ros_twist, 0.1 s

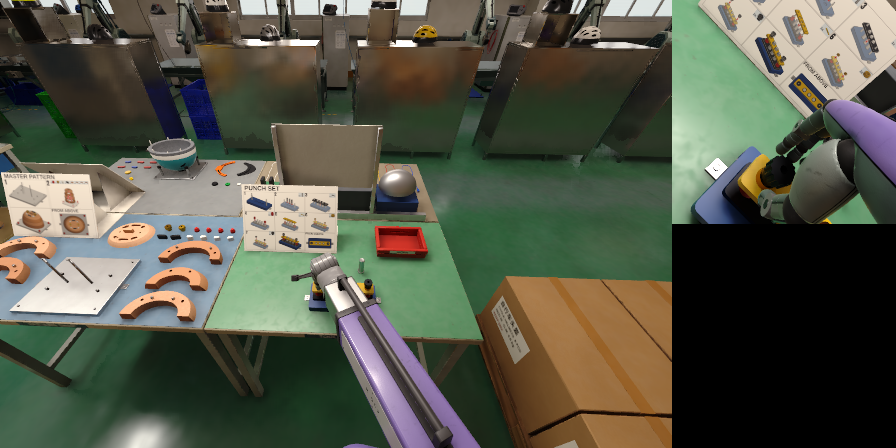R 604 352 115, -2 1 -100, 95 32 -1, 40, tips 15 20 122, 21 75 123, 4 75 123, -12 76 120, -28 77 107. Base. Camera 39 187 894, 74 13 -66, 17 -98 0

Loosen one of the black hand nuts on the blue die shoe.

twist: {linear: {x: -0.002, y: 0.004, z: -0.003}, angular: {x: 0.01, y: -0.02, z: -2.09}}
gripper: {position: 0.040}
thumb: {thumb_x: 0.000, thumb_y: 0.000, thumb_z: 0.000}
index: {index_x: 0.000, index_y: 0.000, index_z: 0.000}
middle: {middle_x: 0.000, middle_y: 0.000, middle_z: 0.000}
ring: {ring_x: 0.000, ring_y: 0.000, ring_z: 0.000}
little: {little_x: 0.000, little_y: 0.000, little_z: 0.000}
cmd_vel: {linear: {x: 0.000, y: 0.000}, angular: {z: 0.00}}
